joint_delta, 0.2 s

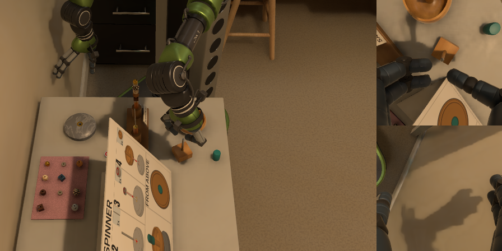R joints -14 -13 56 10 -52 14, 288 -172 662, 49 0 -87, 86 -15 49, 126, tips 0 -75 146, 12 74 147, -12 74 147. L joints 21 -11 99 -33 -85 -108, 339 372 888, -11 -14 -98, -7 99 -14, 17, tips 0 18 129, 12 -17 131, -12 -17 131. Torso joints 797. Base. Camera 900 814 1961, -46 -34 -82, -67 74 6

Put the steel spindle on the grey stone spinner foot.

Rt500500500i500500500m500500500 L500508430495556532499t500500500i500500500m500500500 B500500500
